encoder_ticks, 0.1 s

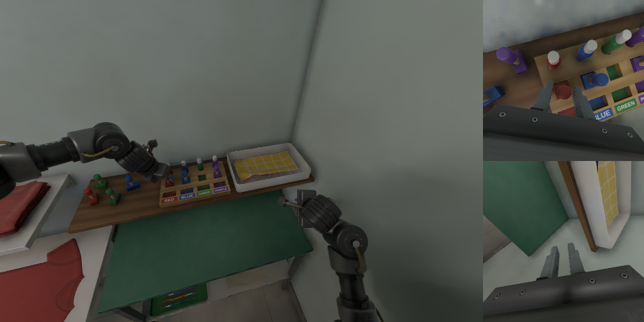R joints 11 2 -4 124 -40 -94 137, 534 -205 1084, 67 -4 -74, 74 -3 67, 18. L joints 87 44 -97 93 -57 -17 119, 644 297 1106, 43 -12 -89, -26 -96 0, 38. Torso joints 941. Base. Head 0 41. Camera 135 0 1644, 75 0 -66, 0 -100 0
2168,2072,2000,3460,1590,981,3605,18,3033,2547,940,3104,1397,1853,3407,38,941,0,0,2048,2049,2519

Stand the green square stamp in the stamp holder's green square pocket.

2168,2072,2000,3460,1590,981,3605,18,3033,2547,941,3104,1396,1853,3408,38,941,0,0,2048,2049,2518
